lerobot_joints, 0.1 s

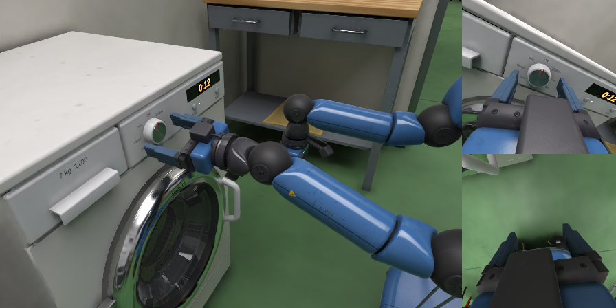R joints -15 21 79 0 -100 15, 545 -91 512, 0 0 -100, 0 -100 0, 94. L joints -2 12 99 -5 -21 19, 722 205 775, 100 0 0, 0 -97 26, 81. Torso joints 382. Camera 322 655 1118, 41 -72 -56, -88 -47 -3
{"right_j1.pos": -15.1, "right_j2.pos": 20.6, "right_j3.pos": 79.0, "right_j4.pos": 0.0, "right_j5.pos": -99.5, "right_j6.pos": 15.1, "right_grip.pos": 100, "left_j1.pos": -1.5, "left_j2.pos": 11.6, "left_j3.pos": 99.1, "left_j4.pos": -4.5, "left_j5.pos": -20.7, "left_j6.pos": 19.1, "left_grip.pos": 86, "t1.pos": 381.7}

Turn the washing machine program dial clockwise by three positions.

{"right_j1.pos": -15.1, "right_j2.pos": 20.5, "right_j3.pos": 79.0, "right_j4.pos": 0.0, "right_j5.pos": -99.6, "right_j6.pos": 15.1, "right_grip.pos": 100, "left_j1.pos": -1.5, "left_j2.pos": 14.2, "left_j3.pos": 95.6, "left_j4.pos": -4.6, "left_j5.pos": -19.9, "left_j6.pos": 19.2, "left_grip.pos": 75, "t1.pos": 381.7}
